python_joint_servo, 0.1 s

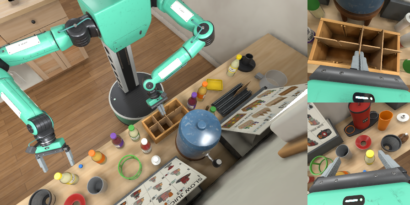R joints 65 100 -78 109 -125 42 54, 520 -668 246, 64 -28 -71, -42 -90 -3, 110. L joints 87 1 -116 99 -135 75 112, 559 -99 102, 59 -2 -80, -3 -100 0, 2. Torso joints 657. Camera 910 -379 1055, -41 26 -88, 61 79 -5
right.servo_j([1.143, 1.751, -1.369, 1.909, -2.174, 0.741, 0.942])
right.gripper.move(0.110)
left.servo_j([1.526, 0.021, -2.020, 1.724, -2.353, 1.301, 1.947])
left.gripper.move(0.002)
torso.move(0.657)

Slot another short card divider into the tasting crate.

right.servo_j([1.145, 1.753, -1.362, 1.910, -2.164, 0.748, 0.934])
left.servo_j([1.543, 0.017, -2.028, 1.727, -2.337, 1.292, 1.954])
left.gripper.move(0.000)
torso.move(0.653)
